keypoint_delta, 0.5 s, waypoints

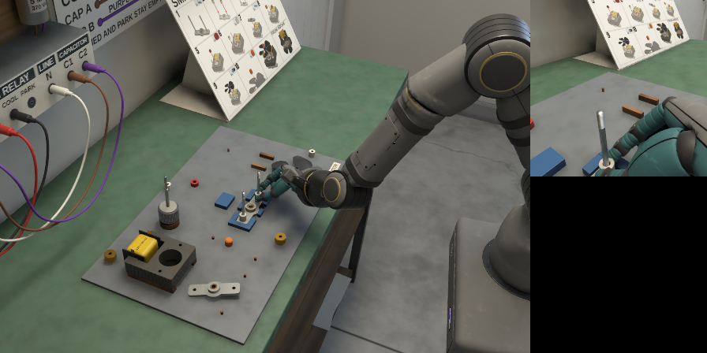R 15 722 830, -74 67 6, 7 -1 100, 2, tips 13 29 104, 13 50 106, 6 37 56. Base. Camera 1608, 2 63 77, 100 -3 0

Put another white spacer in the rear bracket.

R500500500500500495500500504t500497500i500503500m500500501 B500500500
